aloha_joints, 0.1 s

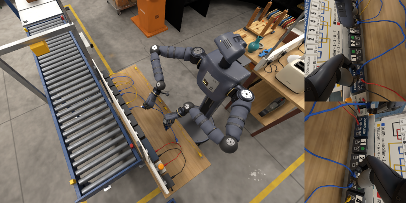R joints 84 51 -101 118 25 -56 23, 578 -175 139, 55 -38 -74, 58 81 1, 3, tips 15 34 125, 15 60 127, 7 45 64, -10 42 57, -22 41 52. L joints 89 33 -97 122 32 -78 35, 536 72 186, 50 41 -77, -65 76 -2, 1, tips 15 -37 124, 16 -59 126, 6 -45 64, -10 -42 57, -22 -42 52. Torso joints 763. Base. Camera 807 352 1227, -24 -43 -87, -85 52 -2
[1.558, 0.578, -1.697, 2.137, 0.555, -1.366, 0.619, 0.01, 0.015, -0.037, 0.124, 0.016, -0.059, 0.126, 0.006, -0.045, 0.064, -0.010, -0.042, 0.057, -0.022, -0.042, 0.052, 1.471, 0.884, -1.757, 2.067, 0.440, -0.979, 0.408, 0.03, 0.015, 0.034, 0.125, 0.015, 0.060, 0.127, 0.007, 0.045, 0.064, -0.010, 0.042, 0.057, -0.022, 0.041, 0.052, 0.763, 0.000, 0.000, 0.000]

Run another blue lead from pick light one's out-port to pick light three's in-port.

[1.526, 0.528, -1.708, 2.037, 0.529, -1.184, 0.524, 0.00, 0.017, -0.053, 0.119, 0.018, -0.044, 0.121, 0.006, -0.045, 0.063, -0.010, -0.044, 0.056, -0.022, -0.041, 0.051, 1.488, 0.937, -1.800, 2.021, 0.477, -0.776, 0.295, 0.00, 0.017, 0.047, 0.121, 0.017, 0.047, 0.123, 0.007, 0.045, 0.063, -0.011, 0.042, 0.057, -0.021, 0.041, 0.052, 0.766, 0.000, 0.000, 0.000]
